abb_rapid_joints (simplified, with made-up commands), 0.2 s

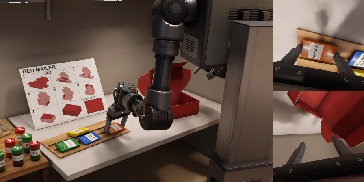R joints 8 10 -42 120 61 -70 7, 515 -160 220, 75 6 -66, 28 87 40, 76. L joints -14 6 11 108 -16 -79 36, 367 362 31, 24 13 -96, -46 89 1, 89. Torso joints 926. Base. Camera -1029 741 741, 89 -30 -34, -31 -95 5
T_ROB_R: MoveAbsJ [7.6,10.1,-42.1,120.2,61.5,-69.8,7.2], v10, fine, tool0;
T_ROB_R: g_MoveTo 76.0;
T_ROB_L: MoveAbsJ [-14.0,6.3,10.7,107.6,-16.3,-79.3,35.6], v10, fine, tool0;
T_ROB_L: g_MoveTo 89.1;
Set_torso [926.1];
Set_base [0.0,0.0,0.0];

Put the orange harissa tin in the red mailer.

T_ROB_R: MoveAbsJ [7.5,10.1,-42.1,120.2,61.4,-69.8,7.3], v10, fine, tool0;
T_ROB_L: MoveAbsJ [-14.1,6.0,11.1,107.8,-16.5,-79.3,35.4], v10, fine, tool0;
T_ROB_L: g_MoveTo 78.0;
